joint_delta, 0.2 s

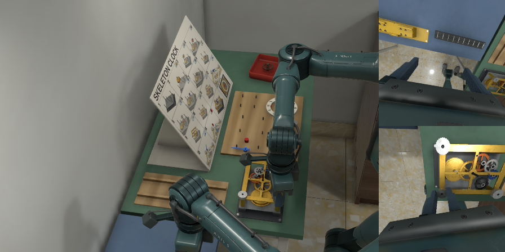R joints 86 10 -91 103 -95 89 -102, 362 37 75, 0 -1 -100, 26 -97 1, 24. L joints 97 51 -88 85 94 -98 34, 515 307 173, 0 0 -100, 0 -100 0, 110. Torso joints 338. Base. Camera 323 913 1139, 21 -70 -68, -97 -22 -7

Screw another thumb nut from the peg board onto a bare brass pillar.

R492500508499496507803476 B500500500
